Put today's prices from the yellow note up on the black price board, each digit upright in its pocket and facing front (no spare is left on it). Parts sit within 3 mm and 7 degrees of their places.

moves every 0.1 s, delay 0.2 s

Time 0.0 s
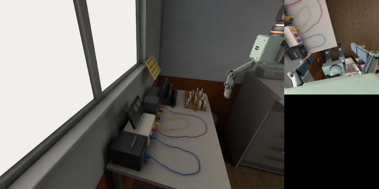C529 R584554335500600499595500469138e545508261 E518530

hold
R500498500
R500492500e500492500
R500485500e500484500
R500479500e500479500
R500475500e500480502
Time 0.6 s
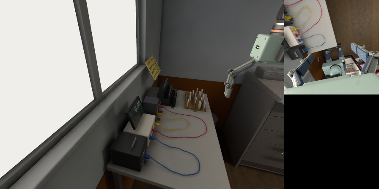C529 R584553335500600499595500469138e545508261 E518530

R500476500e500480501
R500480500e500480500
R500480500e500480500
R500480500e500480500
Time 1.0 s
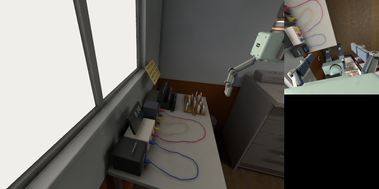C529 R584552335500600499595500469138e545508261 E518530

R500479500e500479500
R500480500e500479499
R500480500e500479499
R500481500e500479499
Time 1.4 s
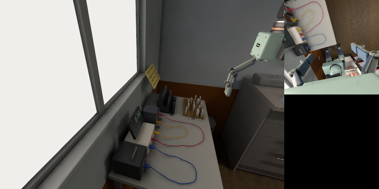C529 R584552335500600499595500469138e545508261 E518530

R500485500e499479498
R500493500e499487498
hold
hold
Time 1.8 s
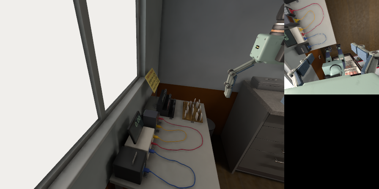C529 R584554335500600499595500469138e545508261 E518530

hold
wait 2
B500499501
B500497502
B500494505
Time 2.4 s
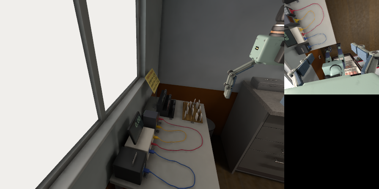C529 R584554335500600499595500469138e545508261 E518530

B500490507
B501487509
B501484512
B501482514
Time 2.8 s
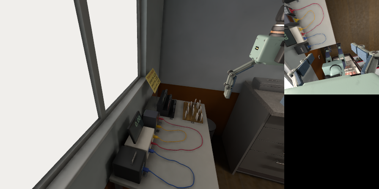C529 R584554335500600499595500469138e545508261 E518530

B501479516
B501476518
B501474519
B502472521
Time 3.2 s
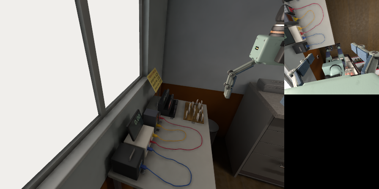C529 R584554335500600499595500469138e545508261 E518530

B502470523
B502468524
B502467525
B502465526
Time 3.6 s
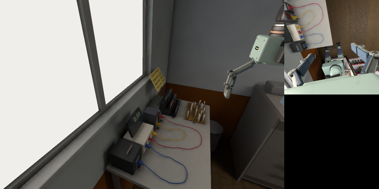C529 R584554335500600499595500469138e545508261 E518530

B502464527
B502463528
B502462529
B502461530
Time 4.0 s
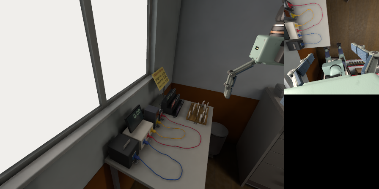C529 R584554335500600499595500469138e543508261 E518530

B503461529
B503460530
B502461529
B502462529
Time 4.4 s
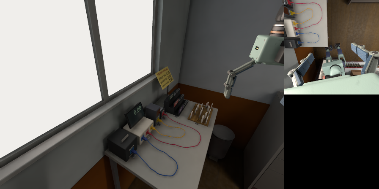C529 R584554335500600499595500469138e545508261 E518530

B502462529
B503463528
B502464526
B502465526
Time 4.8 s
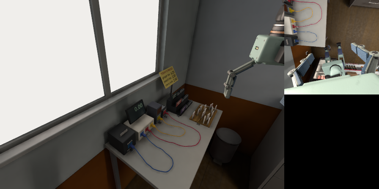C529 R584554335500600499595500469138e543508261 E518530

B502467525
B502469523
B502471522
B501473520
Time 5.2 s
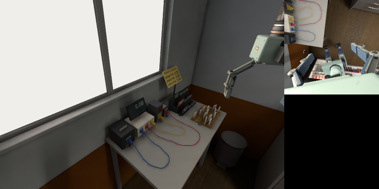C529 R584554335500600499595500469138e545508261 E518530

B501476518
B501479516
B501481515
B501484512
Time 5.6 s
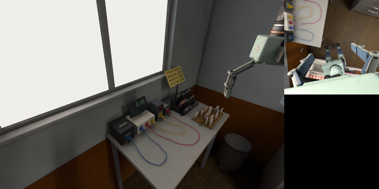C529 R584554335500600499595500469138e545508261 E518530

B501486510
B500489508
B500492506
B500496504
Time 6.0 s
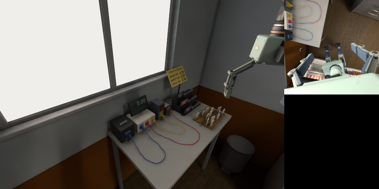C529 R584554335500600499595500469138e545508261 E518530

B501498502
B502498501
B505496502
B509493504
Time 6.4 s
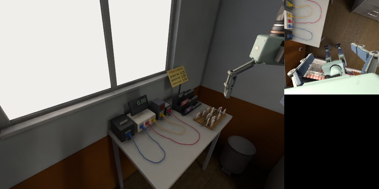C529 R584554335500600499595500469138e545508261 E518530

B512490506
B515487507
B519484508
B522481510
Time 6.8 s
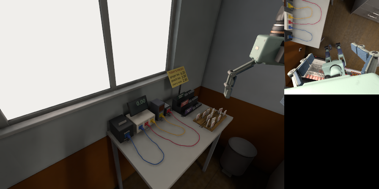C529 R584554335500600499595500469138e544508260 E518530

B525479512
B527477513
B530475514
B533473515
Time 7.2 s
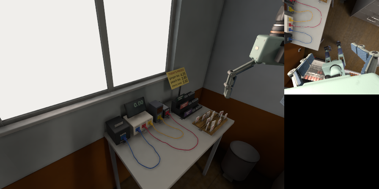C529 R584554335500600499595500469138e545508261 E518530

B536471516
B538469517
B539468518
B542466519
